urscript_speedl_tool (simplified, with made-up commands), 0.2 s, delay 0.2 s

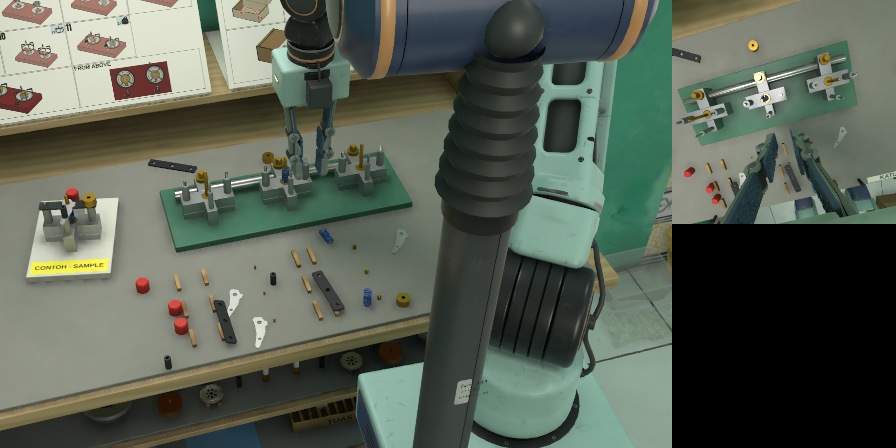R -18 846 1089, 0 100 0, 95 0 31, 24. Camera 979, 2 66 75, 100 -2 0

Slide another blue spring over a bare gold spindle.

speedl(in_tool([-0.163, 0.047, 0.124, 0.00, 0.00, 0.00]), a=5)
rq_move(212)
